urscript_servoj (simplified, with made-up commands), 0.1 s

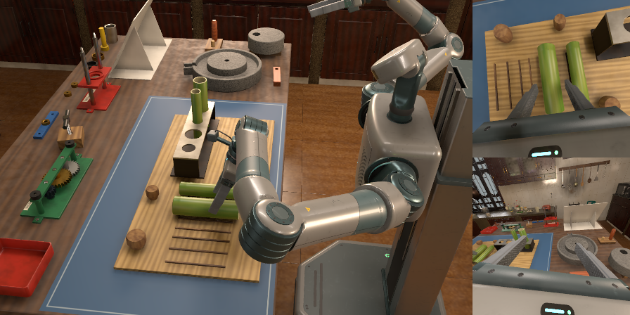R joints 85 131 -38 124 -52 55 13, 310 -539 356, 94 14 -31, 6 -97 -25, 128. L joints 116 45 -97 129 -91 86 85, 539 192 72, 37 1 -93, 3 -100 0, 71. Torso joints 439. Base. Camera 335 1169 996, 12 -78 -61, -99 -14 0
right: servoj([1.4905, 2.2927, -0.6563, 2.1623, -0.9064, 0.9541, 0.2187])
right: rq_move(0)
left: servoj([2.0167, 0.7864, -1.6845, 2.2464, -1.5824, 1.4993, 1.4818])
left: rq_move(114)
set_torso([0.439])
set_base([0.000, 0.000, 0.0000])

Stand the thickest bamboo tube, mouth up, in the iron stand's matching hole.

right: servoj([1.4919, 2.2930, -0.6578, 2.1627, -0.9064, 0.9539, 0.2181])
left: servoj([1.9613, 0.7879, -1.7190, 2.2640, -1.6604, 1.4690, 1.5041])
set_base([0.000, 0.000, 0.0002])
